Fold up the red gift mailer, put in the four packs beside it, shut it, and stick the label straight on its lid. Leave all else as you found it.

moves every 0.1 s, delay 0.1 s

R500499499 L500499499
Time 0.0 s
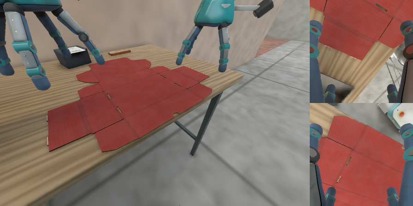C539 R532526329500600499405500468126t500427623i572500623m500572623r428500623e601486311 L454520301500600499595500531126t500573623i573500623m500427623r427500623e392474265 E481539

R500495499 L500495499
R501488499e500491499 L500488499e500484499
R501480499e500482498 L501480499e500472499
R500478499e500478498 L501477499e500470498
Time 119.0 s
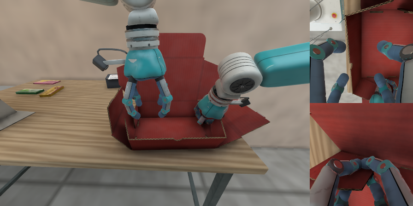C528 R543564333499590545430531436001t500493622i507500623m500508622r492500622e607494283 L500538305504600499429503570062t500538623i537500623m500462623r462500624e427471296 E498528

L531535484500500504500
L521543489
L512537497
L504518508
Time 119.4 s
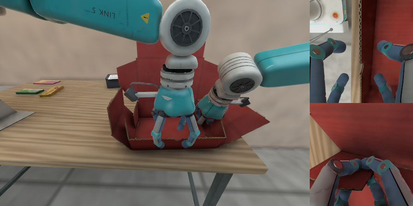C528 R543564333499590545430532436001t500493622i507500623m500508622r492500622e607494283 L510554300500600499429501570062t500538623i537500623m500462623r462500624e440481294 E498528

L500503516
L499498518
L500498517
L500498518
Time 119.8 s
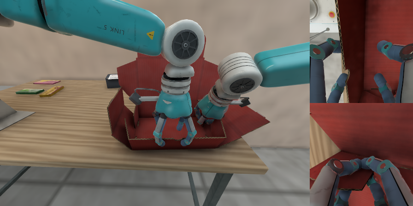C528 R543564333499589545430532436001t500493622i507500623m500508622r492500622e607494283 L510555307500600499429501570063t500538623i538500623m500462623r462500624e441482294 E498528

L500498514
L500499507
L500499502
hold
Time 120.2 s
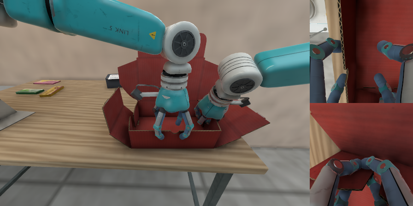C528 R543564333499589545430532436001t500493622i507500623m500508622r492500622e607495283 L510555311500600499429501570063t500538623i538500623m500461623r462500624e442482294 E498528

hold
R501503498506500500500 Lm500501500
R501504497513500500500 Lm500502500
R501504497515500500500e503511494
R501503497515500500500
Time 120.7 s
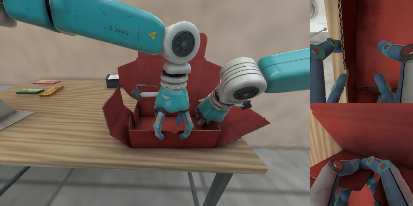C528 R543564333499583556430539440001t500493622i507500623m500508622r492500622e608497281 L510555311500600499429501570063t500538623i538500623m500462623r462500624e442482294 E498528

R500502498510500500500
Lm500501499
hold
hold
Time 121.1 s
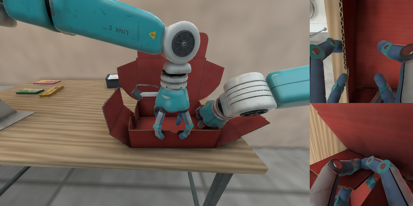C528 R543565333499576565430546445002t500493622i507500623m500508622r492500622e609499280 L510555311500600499429501570062t500538623i538500623m500462623r462500624e442482294 E498528

R500500499502500500500
R500499499503500500500 L500498499
R501498499504500499500 L499497495m500502500
R501498499504500499500 L498496490500501500500
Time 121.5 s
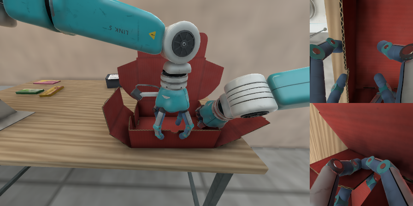C528 R543564333499574567430548446002t500493622i507500623m500508622r492500622e609500279 L509555311500600499429501570062t500538623i538500623m500462623r462500624e441482294 E498528

R500499499 L498496488m500500501
L499496488500501500500
L499497493500501500500
L499498497
